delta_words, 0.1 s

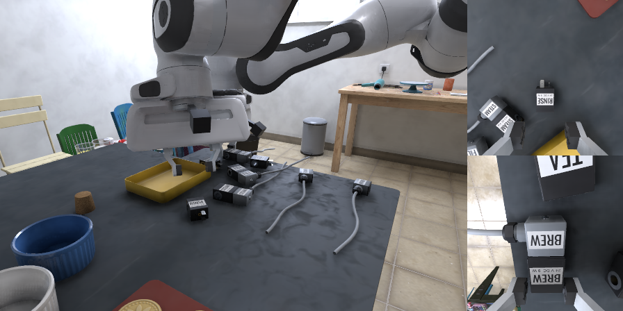R -17 247 729, 1 100 -1, -53 0 -85, 37. L -66 185 456, 10 95 -31, -95 0 -31, 42. Camera 269, 0 34 94, 100 -1 0

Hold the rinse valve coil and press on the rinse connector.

R right 18 up 27 near 1 tipnear 1 ccw 1 tipright 1 L right 0
